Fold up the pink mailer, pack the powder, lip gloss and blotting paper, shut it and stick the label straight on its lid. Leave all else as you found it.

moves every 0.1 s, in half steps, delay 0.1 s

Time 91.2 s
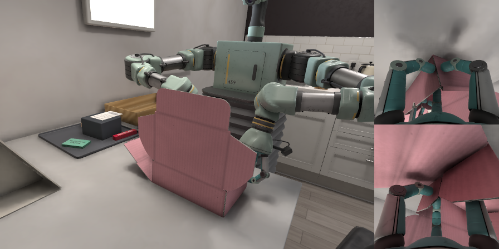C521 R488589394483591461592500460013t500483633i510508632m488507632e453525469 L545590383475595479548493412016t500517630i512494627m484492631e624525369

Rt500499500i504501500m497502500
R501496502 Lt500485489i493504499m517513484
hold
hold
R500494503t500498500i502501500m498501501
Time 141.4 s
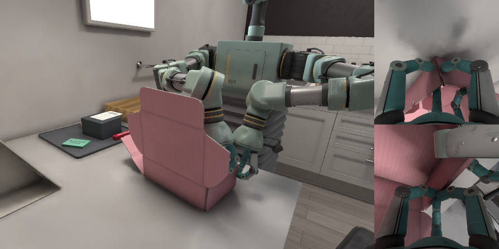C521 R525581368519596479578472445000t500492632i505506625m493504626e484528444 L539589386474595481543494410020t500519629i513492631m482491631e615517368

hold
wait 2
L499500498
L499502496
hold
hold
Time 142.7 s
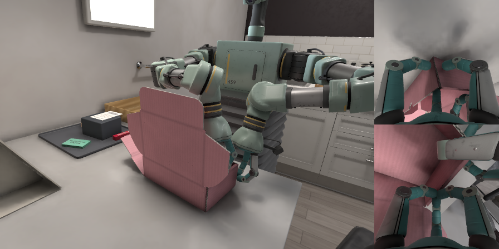C521 R523576370519596481579473445000t500493632i505505630m493503630e481524445 L539589384474595482543494410025t500520632i518490632m482490632e616517368

R419446588491476502500i506502503 L486420508501510494500t500503500i502499500m498499500
R416454585491474502500t500493501i507503502m493504502 L476434501503518490500
R416458585492474503500t500496500i504502501m496502501 L468448497505524486500t500503500i503499500m497499500
R416460585492474503500t500495500i505503500m495503500 L464458495506528485500i502499500e452458504
R416462588492476503500i503502500m497502500 L459464496506530485500t500503500i503498500m497498500
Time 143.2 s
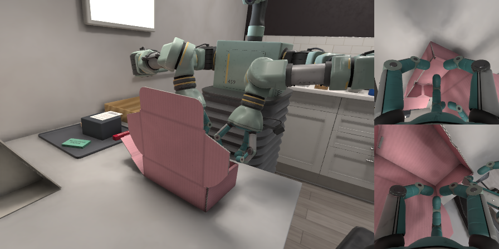C521 R506564387521595477588471461016t500484633i514508633m486508633e460519461 L535574385477596485535493407031t500524632i520488632m480489632e613507368

R417462589491476502500t500495500i505503500m495503500 L459474496506530485500
R417464589493476501500t500497500i503502500m497502500 L456482496506530485500t500503500i503498500m497498500
R416468588493476501500t500495500i505503500m495503500 L455494494505530484500i502499500
R416476588492474503500t500497500i503502500m497501500 L453504491505530484500t500503500i502499500m497498500
R414484589492474503500t500495500i505503500m495502500 L451514489503530485500t500502501m498499500
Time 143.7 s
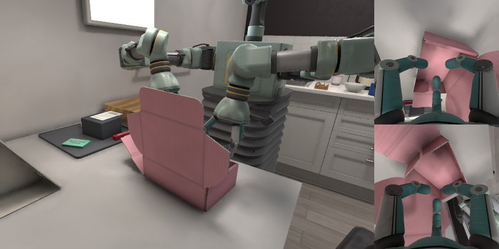C521 R489557405524594475593471479029t500478633i519511633m481511633e444515481 L527569384486599493513495401039t500527632i524486633m476486632e602500369

R414494589492474503500t500497500i503501500m497501500 L453520488505530486500t500503501i503499500m498499500
R412500588491476502500t500495500i505502500m495503500 L454524490505530486500i502499500
R412504588491476502500t500497500i502501500m498502500 L457524490505528486500
R412504588492476503500t500495501i504503501m496503501 L470516493503520490500
R413504587492476503500t500497500i502502500m498501500
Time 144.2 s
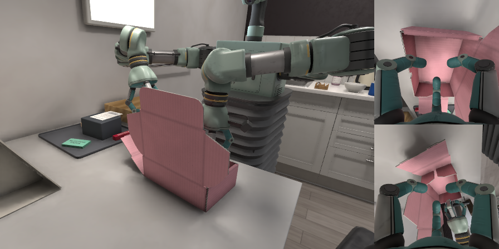C521 R470555424527593474596472499042t500471632i525514633m475514633e435515505 L517574382497600499490499400045t500531633i526485633m474485632e587501372

R416508585492476503500t500495503i505503504m495503504 L497500500
R423514577492476503500m496502503 L503498500500500500500
R438532560492476503500t500495506i505503506m495503506
R459556542492474503500t500497503i503502503m497502503
R483584518491474502500t500494506i504502505m496502505
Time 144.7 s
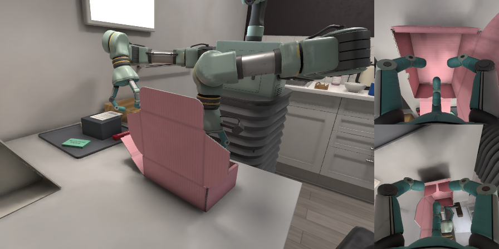C521 R453558441529592473595475517055t500465637i531518637m469518637e433516526 L514575381499600500486499401045t500531633i527485633m474485632e584501373

R500602500491476502500t500498502i502501502m498501502
R511614489491476502500t500495506i504502506m496502506
R516612488492478503500
R514580492494484502500
R508540497497492502500
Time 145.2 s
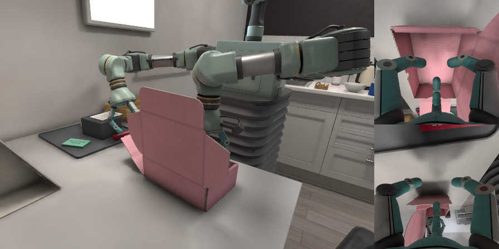C521 R451580442533591474591477536069t500458645i537521645m463521645e434526528 L514575381499600500486499401045t500531633i527485633m474485632e584501373

hold
hold
hold
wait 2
R504496499 L504498502
R506496498 L507496502
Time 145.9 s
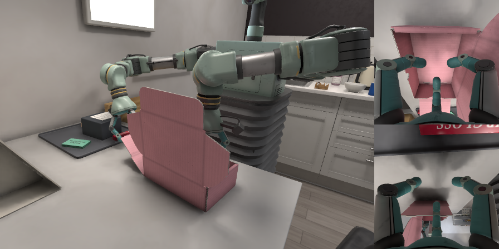C521 R452585441533590474589479539070t500457646i537521646m463521646e434528528 L514575381499600500486499401045t500531633i527485633m474485632e584501373

hold
hold
hold
hold
L500548503500502500500
L499594506
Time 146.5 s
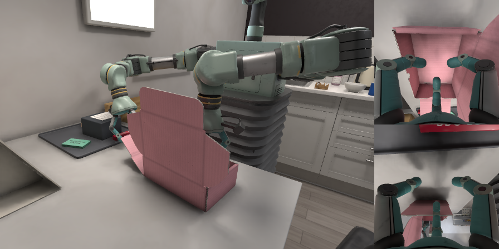C521 R452585441533590473589479539070t500457646i537521646m463521646e434529527 L515574381499600499486499401045t500531633i527485633m474485632e584501373

L502622506
L501610504500502500500
L501584502
R506496498499500498500 L502560503
R529494485494502492500 L504534502
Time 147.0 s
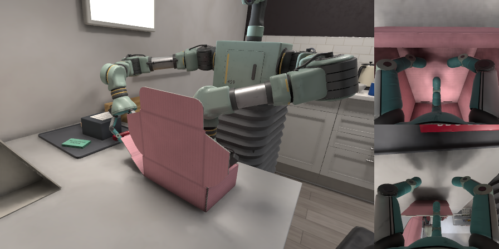C521 R452585441533590474589478539070t500457646i537521646m463521646e434529527 L514596382500600500484500401045t500531633i527485633m474485632e581514373

R554494471486502485500 Lm499500501
R571494455479502473500
R576496449474502467500 Li499500501m501501501
R574492445469502460500 Lt500497500i496502500m504502499
R573490444468502462500 Lt500496500i495503499m505503499
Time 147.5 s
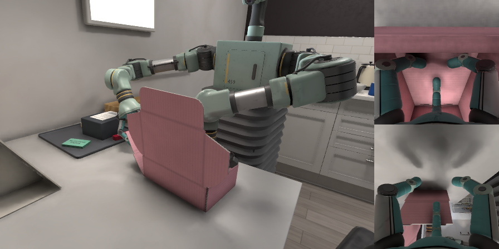C521 R464584433546580462586470541070t500457646i537521646m463521646e435534526 L514597382499600499484499401045t500531631i526485631m474485631e581516373

R573486444476500473500 L504516502t500497500
R574484443 Li498501501
R574484443m499501500 Li500500501m499500501
R573486444501500502500 Lt500501502i501499502m498499502
R568492447502500503500 Li502498502m497499502
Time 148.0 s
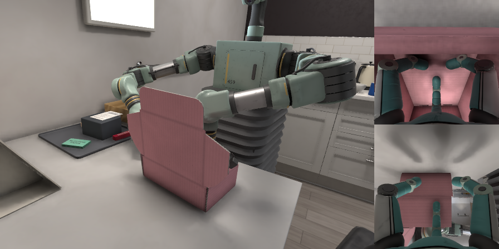C521 R479581421557567453581463546069t500457646i537521646m463521646e438543520 L514597382499600499485499401037t500528630i523487629m478487629e581516373

R563498454506500508500i499500500m500501500 Li502498503m497498502
R550506464516500518500t500504499i495497499m500500501 Lt500502502i503498503m496498502
R539514475527500532500t500509498i490494497m506496499 Lm496498503
R522516486535500542500t500510498i488493497m510494498
R515516493535500546500t500502499i495499499m503498499
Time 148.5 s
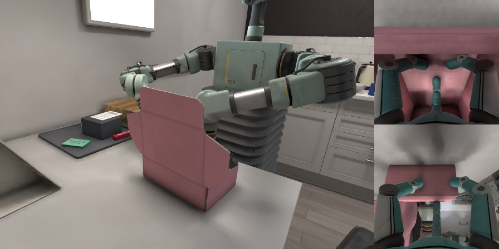C521 R489582413549578460585468542059t500462644i534517644m468518644e439541505 L514597382499600499485499401037t500528630i523488629m478487629e581516373

R514520495535500546500t500501499i496500499 Li503497503
R515522496533500543500m500500499
R512520499528502536500
R510518503522500528500t500501499i498502499m502499499 Lm496498503
R506518505517500522500
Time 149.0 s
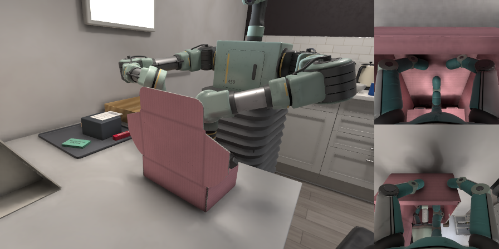C521 R491585413523595480592485537054t500464643i531515643m470517642e443528487 L514597382499600499484499401037t500528630i523488629m478487630e581516373

R505518506515500519500
R505516509508500517500t500501499i498501499m502500499 Li504497503
R503512510499500516500t500502498i498500498m502499498
R503510510492500516500
R503508510489502516500m502500499
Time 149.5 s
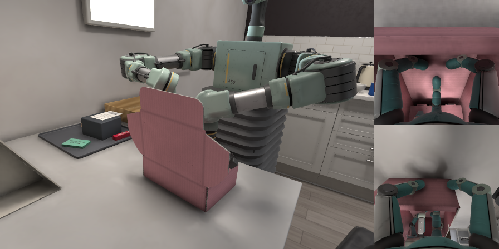C521 R491589414511598486593495536051t500465641i528515641m470516641e446525480 L514597382499600499484499401037t500528630i523487629m478487630e581516373

R503506510489502516500t500501499i499501499m502500499
R503504510490500513500t500501499
R502504509490500513500t500501499m503500499
R502502509490500510500t500501499i499500499m503500498
R502500509490500510500t500500499e498492501
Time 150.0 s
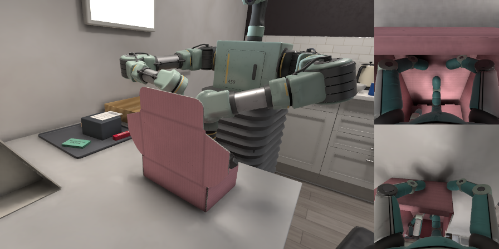C521 R492590415500598478593508535049t500467640i527516639m470516640e445524480 L514597382499600499484499401037t500528630i523487629m478487630e581516373

R500500510490500510500t500500499i499500499
R500500510490500510500t500501498i500500498m504499498
R502500509490500510500i500500498
R502500509492500509500i499499498m505499497
R501500507492500509500t500502498i498499498m506498496
